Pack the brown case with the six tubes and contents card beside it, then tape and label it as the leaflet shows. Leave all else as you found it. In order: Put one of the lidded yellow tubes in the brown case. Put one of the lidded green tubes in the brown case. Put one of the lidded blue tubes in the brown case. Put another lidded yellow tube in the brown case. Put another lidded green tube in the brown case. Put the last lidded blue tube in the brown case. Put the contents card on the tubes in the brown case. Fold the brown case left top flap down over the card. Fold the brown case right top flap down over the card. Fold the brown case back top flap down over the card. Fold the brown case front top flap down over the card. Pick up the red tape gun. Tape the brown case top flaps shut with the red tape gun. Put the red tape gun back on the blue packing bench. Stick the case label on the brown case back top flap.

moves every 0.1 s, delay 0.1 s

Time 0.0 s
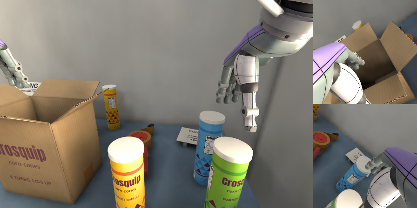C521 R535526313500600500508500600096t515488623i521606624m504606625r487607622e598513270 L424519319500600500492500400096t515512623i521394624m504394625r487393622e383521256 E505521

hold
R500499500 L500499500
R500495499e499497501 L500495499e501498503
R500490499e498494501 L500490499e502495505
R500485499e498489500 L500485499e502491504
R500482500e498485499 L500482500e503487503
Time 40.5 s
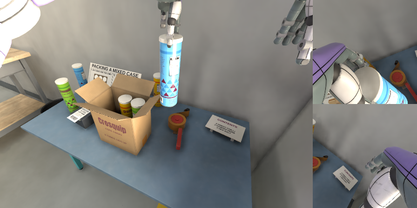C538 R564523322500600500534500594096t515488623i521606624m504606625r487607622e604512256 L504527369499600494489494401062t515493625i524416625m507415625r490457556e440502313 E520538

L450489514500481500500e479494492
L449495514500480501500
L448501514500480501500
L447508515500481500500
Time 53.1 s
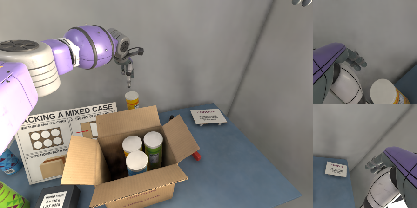C538 R564504323500600500534500594096t515488623i521606624m504606625r487607622e598496252 L469589410500600493505493400088t515505625i524402626m507402625r490460566e439533320 E520538

hold
hold
L500509501
L500519501
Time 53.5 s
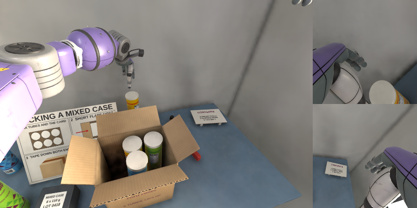C538 R564504323500600500534500594096t515488623i521606624m504606625r487607622e599496252 L469590410500600494505494400088t515505625i524402626m507402625r490460566e439534320 E520538

L499527501
L499526501
L499527500
L499525500
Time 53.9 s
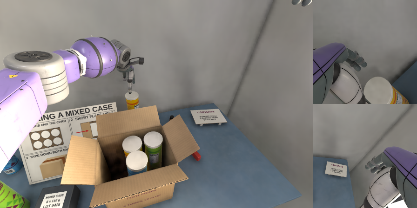C538 R564504323500600500534500594096t515488623i521606624m504606625r487607622e599496252 L469600410500600494505494400088t515505625i524402626m507402625r490460566e441540320 E520538

L500523501
L500521501
L500518500
L499517500
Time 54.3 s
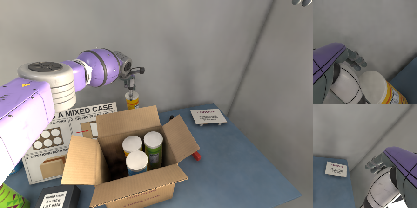C538 R564504323500600500534500594096t515488623i521606624m504606625r487607622e598496252 L468609411500600494505494400088t515505625i524402626m507402625r490460566e443545320 E520538

L500510500
hold
hold
hold
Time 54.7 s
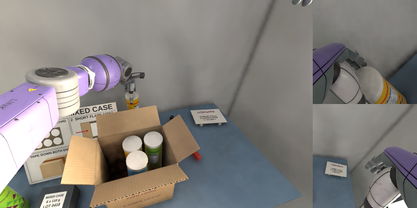C538 R564504323500600500534500594096t515488623i521606624m504606625r487607622e598496252 L468612411500600494505494400088t515505625i524402626m507402625r490460566e444546320 E520538

Lt500498500i499502500m500503500
Lt500496500i499504500m500505500
Li500504500
Lt500496500i500504500m500505500
Lt500496500i500504500m500505500
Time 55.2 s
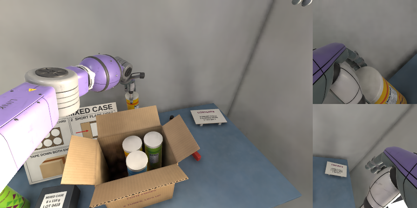C538 R564504323500600500534500594096t515488623i521606624m504606625r487607622e599496252 L468612411500600494505494400078t516500625i524406626m507407625r490460566e444546320 E520538

Li500504500m500505500
Lt499497500i500504500m500505500
Lt499497500i500504500m500505500
Lt500497500i500504500m500505500
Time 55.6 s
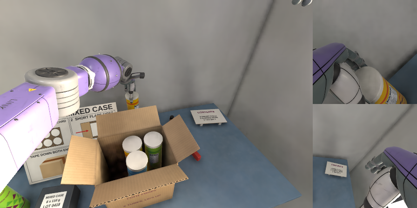C538 R564504323500600500534500594096t515488623i521606624m504606625r487607622e599496252 L468612411500600494505494400068t515496625i523412626m507414625r490460566e444546320 E520538

Lt500497500i500504500m500505500
Lt500497500i500504500m500501500
Lt500502500i500504500
Lt500501500i500499500
Lt500495500i500501500m500503499
Lt501489500i500504500m500506499r500500497
Lt501486500i500506500m500507499
L500498500r500500497
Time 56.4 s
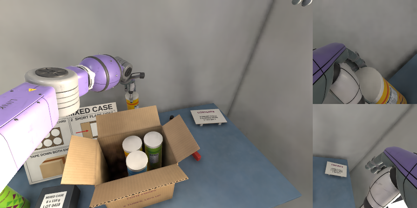C538 R564504323500600500534500594096t515488623i521606624m504606625r487607622e599496252 L468612411500600494505494400063t515494625i524416626m507416625r490460564e444546320 E520538

L501488499t500487499i499507499m500508499r500500497
L501474499e490482501
L502458497r500500497e485473500
L502449494500501500500r500499497e483471498
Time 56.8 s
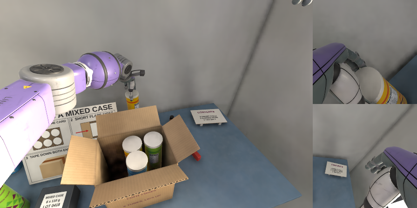C538 R564504323500600500534500594096t515488623i521606624m504606625r487607622e598496252 L469605410500600494505494400062t515494624i523417625m507417625r490460561e440540320 E520538

L505442490e481470496
L507444487499502500500i500505500r500499497e484472495
L509447483499503500500e485473495
L510445480500504500500e484473493
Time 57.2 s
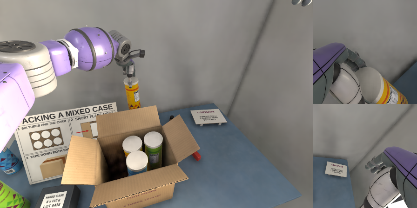C538 R564504323500600500534500594096t515488623i521606624m504606625r487607622e598496252 L471580405500600494503494400062t515494624i524417625m507417625r490458557e433528318 E520538

L512446477500504500500r500499499e486473491
L513448475499504500500
L513448474499504500500
L514449475499505500500
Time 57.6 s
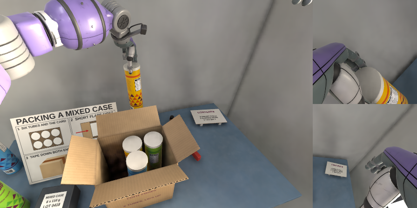C538 R564504323500600500534500594096t515488623i521606624m504606625r487607622e599496252 L476558395499600495497495400062t515494624i524417625m507417625r490458556e428518315 E520538

L514449475499504500500
L514449473499504500500e500475492
L514452469500504500500
L515456465500505500500
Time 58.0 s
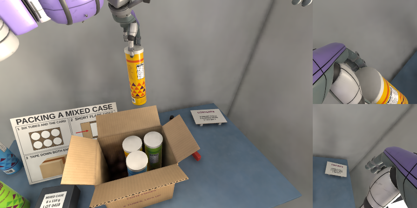C538 R564504323500600500534500594096t515488623i521606624m504606625r487607622e598496252 L481540385499600494492494400062t515494624i524417625m507417625r490457556e427509312 E520538

L517463459499506500500
L518472453499507500500
L519484449499508500500
L518493446499508500500e489492491
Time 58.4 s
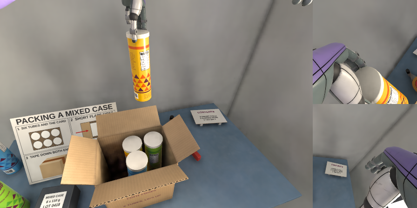C538 R564504323500600500534500594096t515488623i521606624m504606625r487607622e598496252 L488527368499600495483495402062t515494624i524417625m507417625r490457556e424504308 E520538

L518503445499509500500
L517509445499508499500
L517513445499508499500
L516514446499508500500
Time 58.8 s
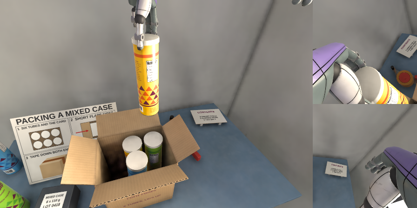C538 R564504323500600500534500594096t515488623i521606624m504606625r487607622e598496252 L495528345498600495472495404062t515494624i524417625m507417625r490457556e419503306 E520538

L516514447499508500500e499496497
L515513451499507500500e500495498
L512511461499506500500e503495499
L509508472499504500500
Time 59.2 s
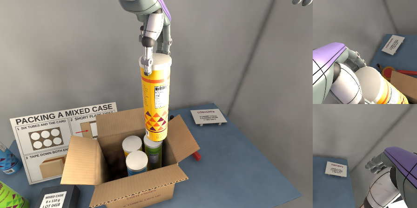C538 R564504323500600500534500594096t515488623i521606624m504606625r487607622e598495252 L501534324497600496462495408062t515494624i524417625m507417625r490457556e419501305 E520538

L506505485
L502501495499501500500
hold
hold
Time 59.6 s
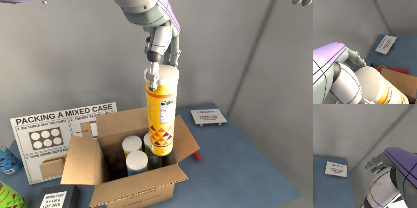C538 R564504323500600500534500594096t515488623i521606624m504606625r487607622e598495252 L503535319497600495459494409062t515494624i524417625m507417625r490457556e420501305 E520538

L497509501
L495519502
L495526502
L497528502
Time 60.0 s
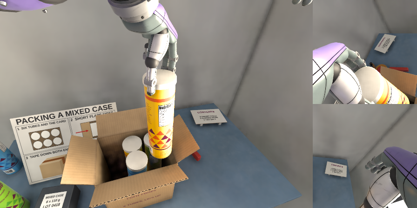C538 R564504323500600500534500594096t515488623i521606624m504606625r487607622e598495252 L502542319497600494459494409062t515494624i524417625m507417625r490457556e418504306 E520538

L499530501
L500530500e497510503
L501534500
L501538500
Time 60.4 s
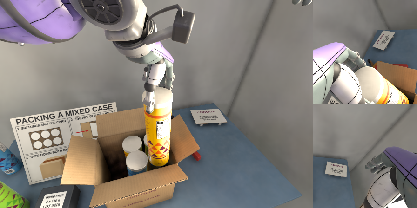C538 R564504323500600500534500594096t515488623i521606624m504606625r487607622e598495252 L501555319497600495459494409062t515494624i524417625m507417625r490457556e417509307 E520538

L501546500499500499500
L500553500
L500557500e502526508
L501557499e504525508
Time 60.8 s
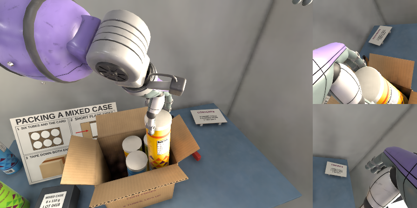C538 R564504323500600500534500594096t515488623i521606624m504606625r487607622e598495252 L502576319498600493459493409062t515494624i524417625m507417625r490457556e417520311 E520538

L502554500499500499500e506526507
L501553499e505528506
L500544500e505524505
L500532500
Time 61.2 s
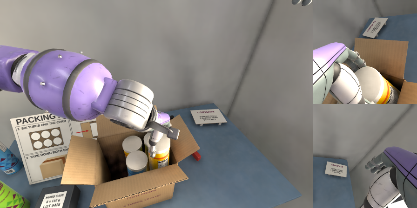C538 R564504323500600500534500594096t515488623i521606624m504606625r487607622e598496252 L502598319498600492459492409062t515494624i524417625m507417625r490457556e420530313 E520538

L500525500500500500500
L500521500
L500520500
L500518500
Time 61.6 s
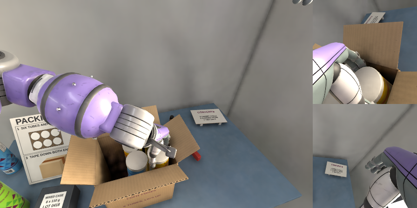C538 R564504323500600500534500594096t515488623i521606624m504606625r487607622e598495252 L502608319498600492459492409062t515494624i524417625m507417625r490457556e421536314 E520538

L500510500
hold
hold
L500501500t501490500i499504500m500505499
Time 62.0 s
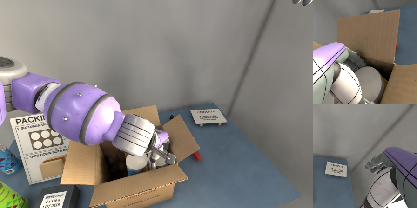C538 R564504323500600500534500594096t515488623i521606624m504606625r487607622e598495252 L502610319498600492459492409063t515494624i524416625m507417625r490457556e421538314 E520538

Lt500497500i500501500m500502500
Lt500501500i500499500m500499500
Lt500501500i500499500
Lt500501500i500498500m500498500
Lt500502500i500497500m500497500
Lt500502500i500496500m500497500
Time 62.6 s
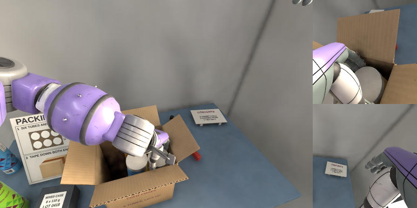C538 R564504323500600500534500594096t515488623i521606624m504606625r487607622e598495252 L502610319498600492459492409067t515497624i524415625m507415625r490457556e421538314 E520538

hold
L500498500i500497500
L500488500
L500476501e497484499
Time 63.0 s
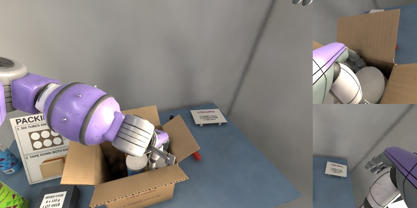C538 R564504323500600500534500594096t515488623i521606624m504606625r487607622e598495252 L502607319498600492459492409071t515498624i524411625m507413625r490457556e421537314 E520538

L500463500e496476498
L500454500t500499500m500498500r500501502e495472496
L500449500t500498500r500501505e494471494
L500446500t500497500r500501505
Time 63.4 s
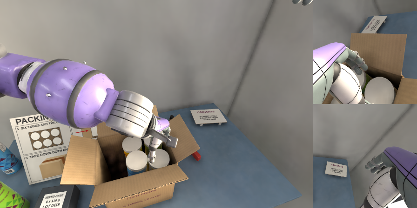C538 R564504323500600500534500594096t515488623i521606624m504606625r487607622e598495252 L502591319499600493459493409072t515498624i524411625m507411625r490458558e419527313 E520538

L500446500r500501506
L500447500r500501505
L501448500r500501504
L501451500e499475493
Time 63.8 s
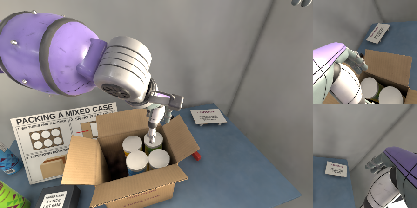C538 R564504323500600500534500594096t515488623i521606624m504606625r487607622e599496252 L502566319499600493459493409070t515496624i524411625m507411625r490460565e417517310 E520538

L500463499r500500501e500480494
L500473500r500500501e500487496
L500485500e500494499
Le500498500
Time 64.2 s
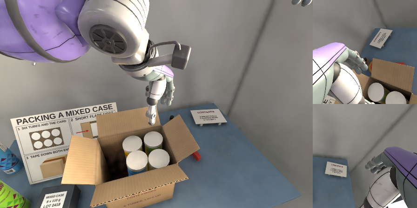C538 R564504323500600500534500594096t515488623i521606624m504606625r487607622e599496252 L502557320498600493459493409070t515496624i524411625m507411625r490460566e417511308 E520538

hold
hold
B500500501
B498503508
B495507521
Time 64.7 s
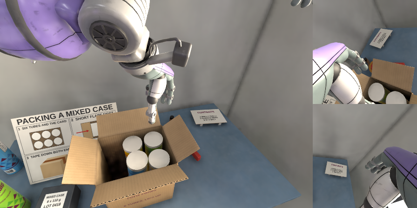C538 R564505323500600500534500594096t515488623i521606624m504606625r487607622e598496252 L502558320498600492459492409070t515496624i524411625m507411625r490460566e417511308 E520538

B492512536
L497499500 B489516550
B486520562
B483523571
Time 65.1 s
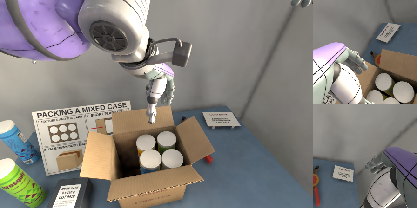C538 R564505323500600500534500594096t515488623i521606624m504606625r487607622e596496254 L502557320498600492459492409070t515496624i524411625m507411625r490460566e413511306 E520538

B482524574
B482524575
B483523572
B485521566
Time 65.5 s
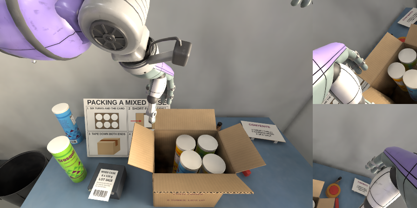C538 R564505323500600500534500594096t515488623i521606624m504606625r487607622e597496254 L503557320499600492459492409070t515496624i524411625m507411625r490460566e414511306 E520538

B487518558
B490514545
B493510532
B496505516
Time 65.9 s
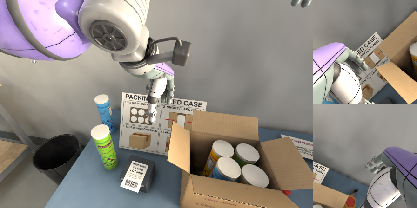C538 R564505323500600500534500594096t515488623i521606624m504606625r487607622e598496253 L503557320499600492459492409070t515496624i524411625m507411625r490460566e416511307 E520538

hold
hold
hold
hold
